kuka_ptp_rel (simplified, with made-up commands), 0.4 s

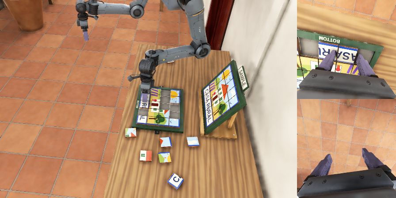R joints 19 1 6 81 -4 -101 -3, 540 -293 941, 0 0 -100, 0 100 0, 94. L joints -25 1 3 117 53 -92 105, 254 330 876, 1 0 -100, -33 -94 0, 67. Torso joints 582. Base. Camera 519 1326 1873, -19 -68 -71, -97 24 3

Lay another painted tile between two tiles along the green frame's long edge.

R: PTP_REL {A1 0.01, A2 0.06, A3 0.06, A4 0.02, A5 -0.03, A6 -0.03, A7 -0.05}
L: PTP_REL {A1 -1.30, A2 5.29, A3 -4.55, A4 3.21, A5 -0.11, A6 -3.49, A7 4.14}
